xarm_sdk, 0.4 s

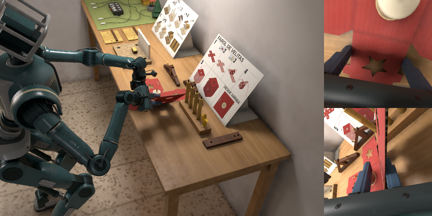R 576 -171 101, 85 23 -47, -10 -81 -58, 25. L 532 -41 17, 1 -3 -100, -10 -99 3, 96. Base. Camera 96 -1240 1025, 33 70 -64, 91 -40 3
right.set_servo_cartesian([576.1, -171.3, 100.6, -129.3, -41.9, -46.3])
right.set_gripper_position(192)
left.set_servo_cartesian([532.4, -40.7, 17.3, 178.4, -0.6, -5.9])
left.set_gripper_position(746)
base.move(0.0, 0.0, 0.0)

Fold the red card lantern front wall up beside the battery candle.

right.set_servo_cartesian([581.9, -170.7, 105.6, -129.1, -42.0, -46.4])
right.set_gripper_position(122)
left.set_servo_cartesian([531.5, -40.1, 12.0, 179.5, 0.0, -6.7])
left.set_gripper_position(687)
base.move(-0.1, 0.0, 0.0)
